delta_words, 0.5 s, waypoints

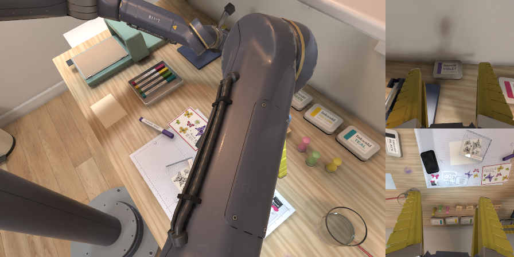R 56 436 203, 0 100 0, -46 0 89, 110. L 87 595 732, 58 56 59, 72 0 -70, 110. Camera 671, -12 85 51, 99 14 0

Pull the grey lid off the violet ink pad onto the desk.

R right 0 L right 23 down 53 away 36 cw 6
